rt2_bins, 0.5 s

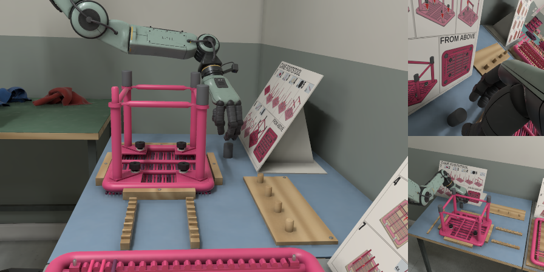R 716 24 79, 0 0 -100, 39 -92 0, 40, tips 19 26 148, 31 86 150, 8 86 150, -13 49 80. Base. Camera 633 -1097 372, 2 96 -27, 100 -1 3

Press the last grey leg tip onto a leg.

0 134 132 106 128 126 128 166 128 128 128 128 128 128 128 128 128 128 128 128 128 128 128
